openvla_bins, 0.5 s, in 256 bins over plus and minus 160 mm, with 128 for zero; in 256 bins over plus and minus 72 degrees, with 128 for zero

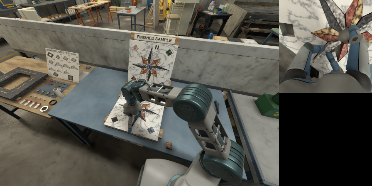R -41 159 723, 1 68 73, 98 13 -13, 12, tips 0 -16 157, 98 0 156, 0 15 157, -99 0 156. Base. Camera 692, 0 -68 -73

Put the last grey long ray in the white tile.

128 131 131 128 128 128 0 128 128 128 128 128 128 128 129 129 128 128 128 128 128 128
